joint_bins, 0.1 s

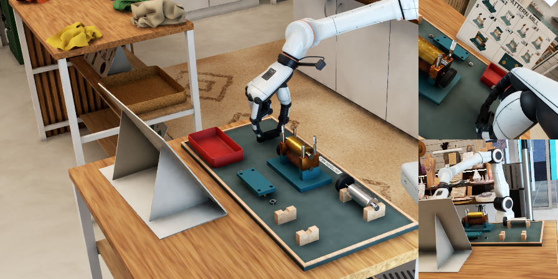R joints 19 0 106 16 54 -65, 605 -78 60, 0 2 -100, 96 29 0, 28, tips 21 32 176, 22 100 178, 9 64 89, -15 61 79, -31 59 72. Torso joints 334. Camera 970 1722 994, -9 -88 -46, -99 14 -8

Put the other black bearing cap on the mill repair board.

128 129 130 131 125 127 25 128 128 128 128 128 128 128 128 128 128 128 128 128 128 128 128
